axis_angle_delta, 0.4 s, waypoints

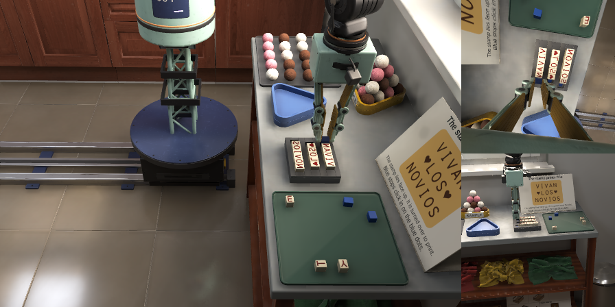R 753 432 61, -1 0 -100, 1 -100 0, 19. Base. Camera 1583 189 751, -73 1 -68, 0 100 1

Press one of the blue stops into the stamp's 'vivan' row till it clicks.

position: 0.0 0.0 -0.8; rotation: 0.30 -0.95 -0.03 0.2; gripper: 1.0
base: 0.0 0.0 0.0
